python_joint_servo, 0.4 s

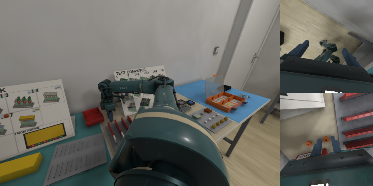R joints 113 90 -118 93 -90 85 138, 367 -542 20, -1 1 -100, -71 71 1, 32. L joints 82 135 -65 135 -72 100 -118, 141 469 140, 0 0 -100, 87 -50 0, 110. Torso joints 281. Base. Head -74 26. Camera 54 -89 441, 24 -87 -44, -96 -27 0
right.servo_j([1.979, 1.574, -2.066, 1.626, -1.571, 1.489, 2.409])
right.gripper.move(0.032)
left.servo_j([1.439, 2.357, -1.140, 2.349, -1.265, 1.745, -2.056])
left.gripper.move(0.110)
torso.move(0.281)
base.move(0.000, 0.000, 0.000)
head.move(-1.300, 0.451)

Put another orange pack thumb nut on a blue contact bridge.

right.servo_j([1.969, 1.574, -2.071, 1.625, -1.572, 1.472, 2.409])
right.gripper.move(0.009)
head.move(-1.298, 0.451)
